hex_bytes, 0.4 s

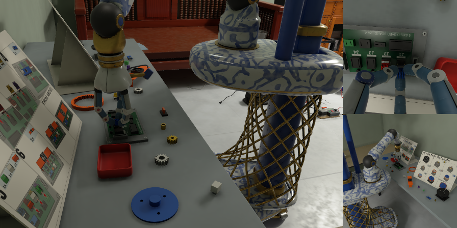R -131 377 683, 3 100 0, -19 0 -98, 10, tips 0 -11 147, 14 8 146, -10 7 146. Base. Camera 427, 1 46 89, 100 -3 0

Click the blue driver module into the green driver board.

80C80384581B802870FFF800800800800800800800800800800800800
